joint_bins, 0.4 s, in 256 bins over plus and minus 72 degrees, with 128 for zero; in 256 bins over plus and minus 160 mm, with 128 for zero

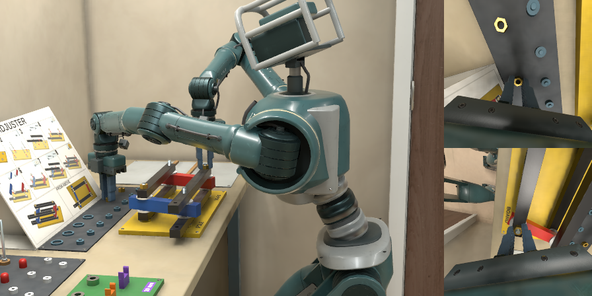R joints 138 39 -117 134 -59 71 146, 286 -128 109, 0 0 -100, 90 43 0, 16. L joints 100 -18 -120 34 -57 80 107, 557 -87 20, 1 0 -100, -88 48 -1, 16. Torso joints 249. Base. Camera -96 1515 516, 19 -96 -21, -98 -19 -2

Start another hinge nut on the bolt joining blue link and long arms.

128 129 128 128 128 128 127 70 129 128 129 128 128 129 128 17 128 128 128 128
